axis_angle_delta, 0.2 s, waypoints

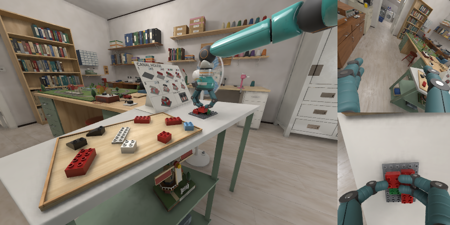R 424 -562 46, -2 1 -100, 99 -10 -2, 18, tips 0 -19 130, 12 16 130, -12 16 130. L 155 416 379, 93 1 -37, 15 -92 37, 126, tips 0 75 145, 12 -74 147, -12 -74 147. Base. Head -45 19. Camera 168 -66 203, 67 -67 -32, -71 -71 0

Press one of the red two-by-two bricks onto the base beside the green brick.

right position: 0.2 -0.2 -1.1; rotation: -0.40 -0.90 -0.17 0.2; gripper: 0.4; thumb: 0.0 1.1 -0.6; index: 0.0 -0.9 -0.4; middle: 0.0 -0.8 -0.3
left position: 0.0 0.0 0.0
base: 0.0 0.0 0.0
